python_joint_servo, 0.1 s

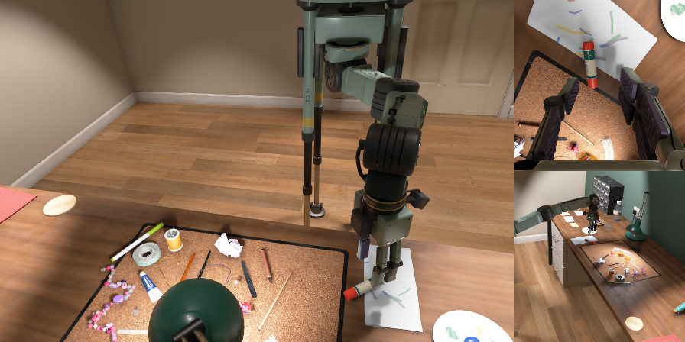R joints -27 100 80 36 -88 -104 45, 906 109 104, 0 0 -100, 81 58 -1, 50. Torso joints 539. Camera 1369 67 636, -77 -27 -58, -27 96 -8
arm.servo_j([-0.474, 1.740, 1.389, 0.624, -1.527, -1.819, 0.787])
arm.gripper.move(0.050)
torso.move(0.539)

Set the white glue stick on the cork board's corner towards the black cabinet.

arm.servo_j([-0.496, 1.732, 1.384, 0.669, -1.527, -1.809, 0.756])
arm.gripper.move(0.032)
